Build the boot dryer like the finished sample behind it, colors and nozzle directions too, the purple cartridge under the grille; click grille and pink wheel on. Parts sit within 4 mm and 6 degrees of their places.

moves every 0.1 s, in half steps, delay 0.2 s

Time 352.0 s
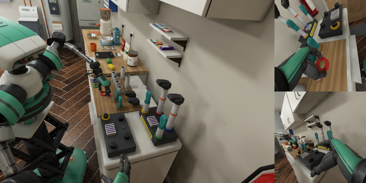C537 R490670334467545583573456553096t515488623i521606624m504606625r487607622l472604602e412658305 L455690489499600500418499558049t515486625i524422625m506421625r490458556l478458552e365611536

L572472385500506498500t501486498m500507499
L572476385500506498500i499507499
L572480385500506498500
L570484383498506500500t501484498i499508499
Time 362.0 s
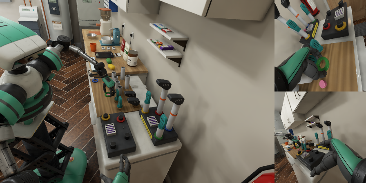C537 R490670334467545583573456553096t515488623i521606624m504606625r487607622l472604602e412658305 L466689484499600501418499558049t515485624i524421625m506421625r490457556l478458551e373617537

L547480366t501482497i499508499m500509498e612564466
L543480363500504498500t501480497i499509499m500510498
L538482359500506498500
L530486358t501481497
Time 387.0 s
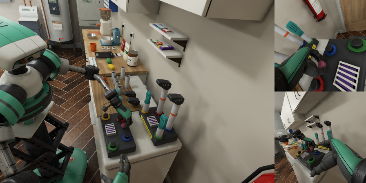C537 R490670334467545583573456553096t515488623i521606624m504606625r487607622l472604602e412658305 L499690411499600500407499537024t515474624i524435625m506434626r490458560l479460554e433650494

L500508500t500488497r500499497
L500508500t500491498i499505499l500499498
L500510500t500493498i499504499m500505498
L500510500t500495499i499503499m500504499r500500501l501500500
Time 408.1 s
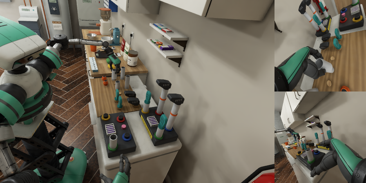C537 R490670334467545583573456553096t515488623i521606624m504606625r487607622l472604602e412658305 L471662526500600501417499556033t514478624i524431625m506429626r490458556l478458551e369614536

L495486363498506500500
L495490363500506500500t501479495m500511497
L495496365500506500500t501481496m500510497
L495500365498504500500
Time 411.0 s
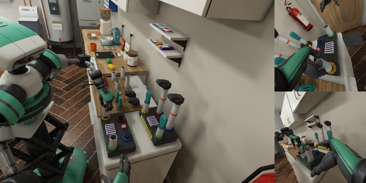C537 R490670334467545583573456553096t515488623i521606624m504606625r487607622l472604602e412658305 L468675431500600502425499566034t515479624i524431626m506430625r490457556l478458551e413641522

L500508500t501482496
L500508500t501484496
L500508500t501486497i499507499m500508498
L498510500i499506499m500507498
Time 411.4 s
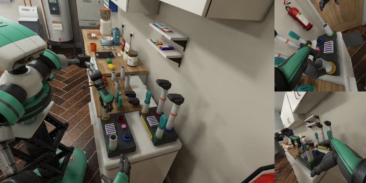C537 R490670334467545583573456553096t515488623i521606624m504606625r487607622l472604602e412658305 L468677431500600502425499566033t515479625i524431626m506430625r490457556l478458551e413642522

L498510500t501487498
L500508500
L500504500t500489498i499505499m500506498
Lt500489498
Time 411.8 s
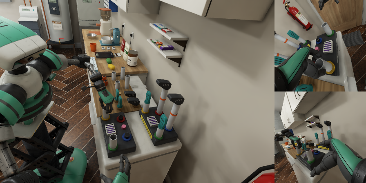C537 R490670334467545583573456553096t515488623i521606624m504606625r487607622l472604602e412658305 L468679431500600502425499566033t515479624i524431626m506430626r490457556l478458551e412643522

Lt500490498
Li500504499
Lt500493499i500503499m500504499
Lt500497500i500501500m500501500
L500500500t500501500i500499500m500499500
Lt500501500i500498500m500499500
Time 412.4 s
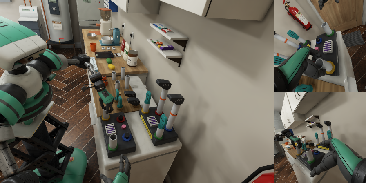C537 R490670334467545583573456553096t515488623i521606624m504606625r487607622l472604602e412658305 L468679431500600502425499566034t515480625i524432626m506430625r490457556l478458551e412643522

L500496500t500502500i499498500m500498500
L500488500t500502500i499497500m500497500
L500478500t500505500i500493500m500495500r500501501l500501501
L500468500t500509500i500488500m500490500r500501502
L501458506t501510500i500487500m500489500r500502506l501502505
L506446529500498502500t501506500r500501504l501501504
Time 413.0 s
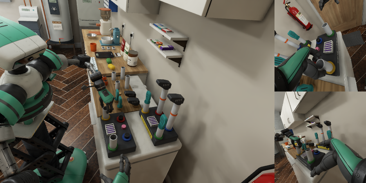C537 R490670334467545583573456553096t515488623i521606624m504606625r487607622l472604602e412658305 L468677431500600502425499566042t514483625i523427626m506425626r490457556l478459551e412642522

L517438560500496502500r500501506l501502504
L528446597500496500500r500501505l500500504
L536460622498494500500
L538476638498494500500r500500502l501500502
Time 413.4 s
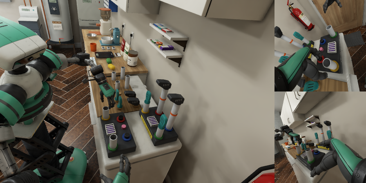C537 R490670334467545583573456553096t515488623i521606624m504606625r487607622l472604602e412658305 L469667437500600502424499565062t515492625i523414626m506415626r490459562l479461556e411638524

L540484640500494500500r500500501l501500501
L540490640500494500500
L542494639500492500500
L540500640500492500500
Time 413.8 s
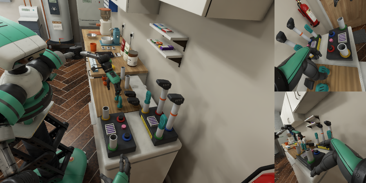C537 R490670334467545583573456553096t515488623i521606624m504606625r487607622l472604602e412658305 L477661463500600501422499562063t515492625i523414626m506415626r490460566l479461559e396630533

L540504640500494502500
L540508640500494502500
L540510640502494500500
L540514638502492500500e518504495
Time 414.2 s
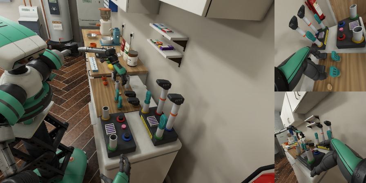C537 R490670334467545583573456553096t515488623i521606624m504606625r487607622l472604602e412658305 L485661492499600500419499558063t515492625i523414626m506415626r490460566l479461559e389626535

L540518636502492500500
L541524633
L538534626500496500500
L528540597500496500500
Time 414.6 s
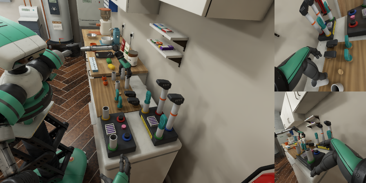C537 R490670334467545583573456553096t515488623i521606624m504606625r487607622l472604602e412658305 L493663521499600500416499554063t515492625i523414626m506415626r490460566l479461559e393627534

L519542564502496500500
L510530531
L503516510
hold
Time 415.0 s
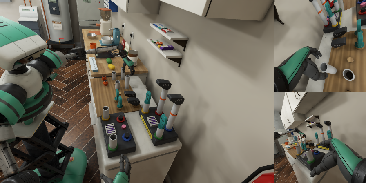C537 R491670334467545583573456553096t515488623i521606624m504606625r487607622l472604602e412658305 L499670540499600499415500552063t515492625i523414626m506415626r490460566l479461559e403632530

L500502498
hold
hold
hold
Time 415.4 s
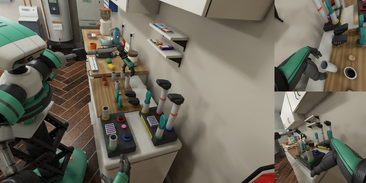C537 R490670334467545583573456553096t515488623i521606624m504606625r487607622l472604602e412658305 L500673543499600500415499552063t515492625i523414626m506415626r490460566l479461559e404632529

L498514500t500498500i500501500m500503500
L496528499502500498500t500493500i500507500m500509500
L498536498t500489500i500511500m500512500
L500536500t500489500i500511500m500513500
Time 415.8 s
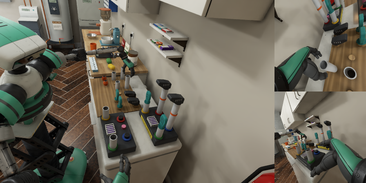C537 R490670334467545583573456553096t515488623i521606624m504606625r487607622l472604602e412658305 L500675542499600500415499552061t515491625i523415626m506416626r490460566l479461559e403633529

L500530500t500490500i500511500m500506500
L500522500t500497500i500506500m500504500
Lt500494498i500504499m500505498
Lt502477493i499511497m499515495r500500498l500500498
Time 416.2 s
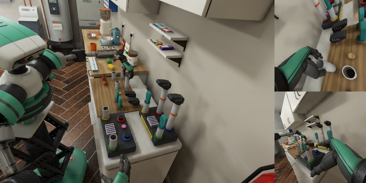C537 R490670334467545583573456553096t515488623i521606624m504606625r487607622l472604602e412658305 L500682542500600501415500552036t515480625i523429626m506428626r490460566l479461559e402635529

Lt504461485i498518494m499521491r500500497
Li498518494m499521491l501500497
Lt503463486i498519494m499522491r500500497
Lt502467489i498516496m500520493r500500497l501499498
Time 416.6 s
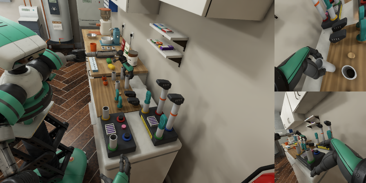C537 R490670334467545583573456553096t515488623i521606624m504606625r487607622l472604602e412658305 L500683542500600501415500552032t516477624i523431625m506430625r490460564l479461557e402635529

Lt501475493i499512497m500515495l500500498
Lt500483496i499507498m500511497r500500497l500500498
L500490500t499490498i500503499m500508498l500500498
L500472500t499493499i499502500m500506499r500499497l500499498
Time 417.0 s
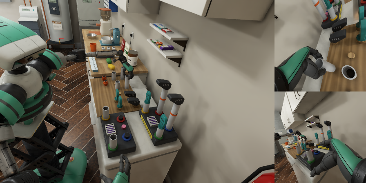C537 R490670334467545583573456553096t515488623i521606624m504606625r487607622l472604602e412658305 L500683542500600501415500552032t516478624i524432625m506430625r490460561l479460555e402635529

L499440496t499494499i500501500l500499498
L500410486500502500500t499491498i499503499m500507498
L501388464t500489498m500508498r500499499l500499499e501470504
L501384435500504500500t500485497i499505499m500509497r500499499e501470504
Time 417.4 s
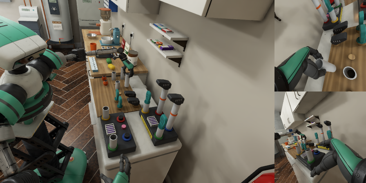C537 R490670334467545583573456553096t515488623i521606624m504606625r487607622l472604602e412658305 L500675542500600501414500552034t515480624i524431625m506430626r490459558l478460552e402634530

L501394407t501479495i499508499m500512496e503474504
L504412386498504502500t501475493i499510498m499514495r500499499
L504434372498506502500
L504450362t501479495i499508498m499513495r499499499
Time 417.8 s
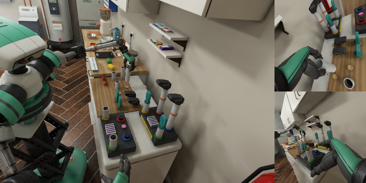C537 R490670334467545583573456553096t515488623i521606624m504606625r487607622l472604602e412658305 L500653527500600501416500554033t515479624i523432625m507430626r490458557l478459552e402628531

L504464358500504500500t501481496i499507498
L504474356500506500500t501483496m500511496
L505482354498506500500t500484497i500505499m500510497e539502476
L505490354498506500500t500485497i500504499
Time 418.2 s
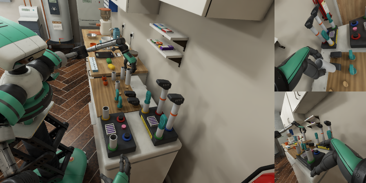C537 R490670334467545583573456553096t515488623i521606624m504606625r487607622l472604602e412659305 L501643499499600501418499557033t515479624i523432625m506431626r490457556l478459551e407627528

L505496352t500486497m500509497
L505504352500506500500
L505508354t500487497
L503510354498506498500t500485497m500510497e555504446
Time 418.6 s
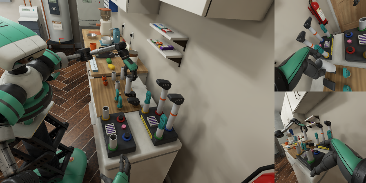C537 R490670334467545583573456553096t515488623i521606624m504606625r487607622l472604602e412658305 L502641473499600501420499559033t515479624i524432625m506430626r489457556l478459551e416628522

L503514354498506498500t500484497i499505499
L504520356500506500500t500481496i499506499m500511496
L506526356500504500500
L506528356500504498500t500482496
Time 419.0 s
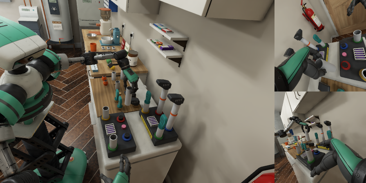C537 R490670334467545583573456553096t515488623i521606624m504606625r487607622l472604602e412658305 L503644439499600500422499563033t515479624i524432625m506430626r489457556l478459551e429629510

L504534360500504498500t500484496e542504413
L503542364498504500500e536504412
L502546385t500486497i499505499m500510497
L502546417500502498500
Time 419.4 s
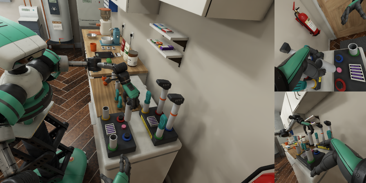C537 R490670334467545583573456553096t515488623i521606624m504606625r487607622l472604602e412658305 L505651409499600501424499565033t515479624i523432625m506430626r489457556l478459551e440630492

L504538455t501485497
L502524484
L500512498
L500504502
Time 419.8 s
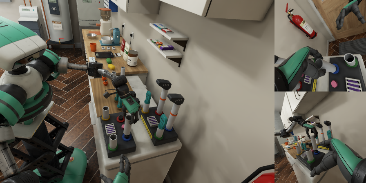C537 R490670333467545583573456553096t515488623i521606624m504606625r487607622l472604602e412658305 L505659394500600501425499566033t515479624i523432625m507430626r489457556l478459551e444632479

L500502502
hold
hold
hold
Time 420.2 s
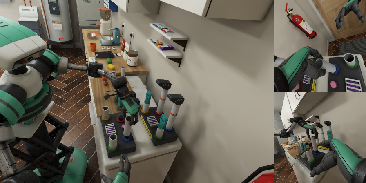C537 R490670334467545583573456553096t515488623i521606624m504606625r487607622l472604602e412658305 L505661394500600501425499566033t515479624i523432625m507430626r489457556l478459551e443633479

hold
hold
L498498502
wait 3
L500500498
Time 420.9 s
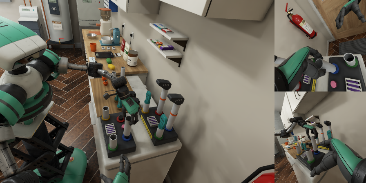C537 R490670334467545583573456553096t515488623i521606624m504606625r487607622l472604602e412658305 L505661394500600501425499566033t515479624i523432625m507430626r489457556l478459551e443634480

L499502496500500498500
L501506496
L500508498502500498500
L500510500
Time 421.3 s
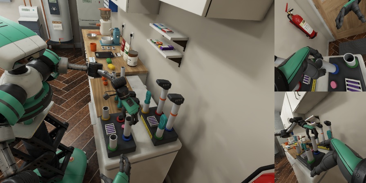C537 R490670334467545583573456553096t515488623i521606624m504606625r487607622l472604602e412658305 L505661394501600500425500566033t515479624i523432625m507430626r489457556l478459551e443634479

L498510500
L500510502
L500508502
L500510500
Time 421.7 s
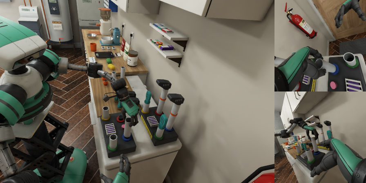C537 R490670334467545583573456553096t515488623i521606624m504606625r487607622l472604602e412658305 L505663393501600501425500566033t515479624i523432625m507430626r489457556l478459551e443635479

L498510500
L498510500
L500508500
L500508500
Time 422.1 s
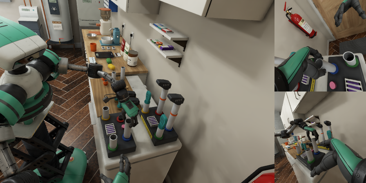C537 R490670334467545583573456553096t515488623i521606624m504606625r487607622l472604602e412658305 L505665394501600501425500566033t515479624i523432625m507430626r489457556l478459551e443636480

L500508500
L498508500
hold
hold
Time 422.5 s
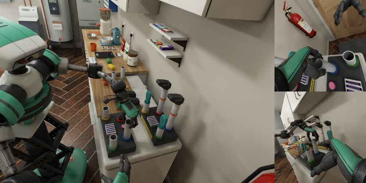C537 R490670334467545583573456553096t515488623i521606624m504606625r487607622l472604602e412658305 L505667394501600501425500566033t515479624i523432625m507430626r489457556l478459551e443637480

hold
L500502500t500493499i500502499m500505498
Lt500501500i500501500m500501500
Li500499500m500499500
L500500500t500501500i500498500m500498500
L500490500t500501500i500497500m500498500
L500478500t500503500i500497500m500497500
L500464500t500508500i500491500m500491500r500501502l500501502
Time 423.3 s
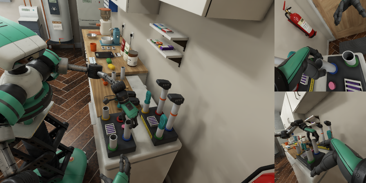C537 R490670334467545583573456553096t515488623i521606624m504606625r487607622l472604602e412658305 L505668393501600501425500566037t515481624i523430625m507429626r489457556l478459551e443637480

L499456504t500512500i500486500m500486499r500502506l501503503
L496444529500496500500t500509500m500489499l501502505
L494436559500492500500t500504500
L492444598498488500500r500500502l501500503e481478576
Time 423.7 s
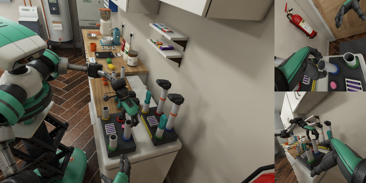C537 R490670334467545583573456553096t515488623i521606624m504606625r487607622l472604602e412658305 L505662394501600501425500566053t515488624i523421626m507420626r490459559l478460553e443634479

L488462627498486500500r500500502l500500502
L486478643500482502500
L487486645500482502500r500500502l500500502
L486494643500482502500r500500502
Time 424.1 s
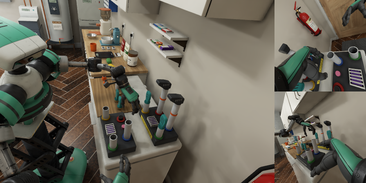C537 R490670334467545583573456553096t515488623i521606624m504606625r487607622l472604602e412658305 L504651411502600501420501560063t515492624i523415625m507414625r490459563l479461557e439631493

L486498643500480502500e430496589
L486502643500480502500e427490581
L486504643500480502500
L486510643500478502500
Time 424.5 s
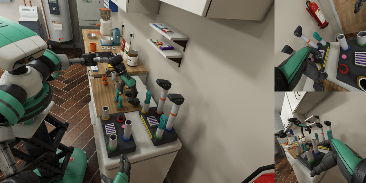C537 R490670334467545583573456553096t515488623i521606624m504606625r487607622l472604602e412658305 L501649441501600500413501549063t515492624i523414625m507414625r490459565l478461559e427631512

L486508643502478500500
L486510643500478500500
L486512643500478502500
L486514643500478502500
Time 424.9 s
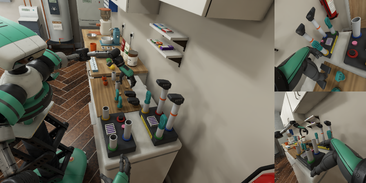C537 R490670334467545583573456553096t515488623i521606624m504606625r487607622l472604602e412658305 L498650470501600500406501535063t515492624i523414625m507414625r490459566l478461559e410629526

L488516641500478502500
L488516641500478500500
L486518641500480500500
L486520641500480500500
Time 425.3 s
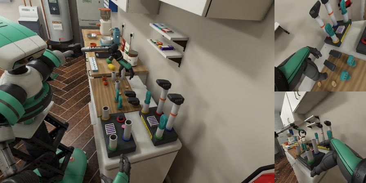C537 R490670334467545583573456553096t515488623i521606624m504606625r487607622l472604602e412658305 L495653496500600500402500522063t515492624i523414625m507414625r490459566l478461559e395626533

L486522641500480500500
L488522641502480500500
L488526639502480500500
L488528639500480500500
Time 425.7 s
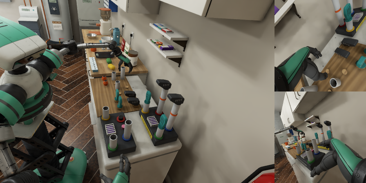C537 R490670334467545583573456553096t515488623i521606624m504606625r487607622l472604602e412658305 L492657529500600499400500506063t515492624i523414625m507414625r490459566l478461559e385623536

L488532639500482500500
L487534635500484500500
L488538627502486500500
L490540598502490500500e535514493
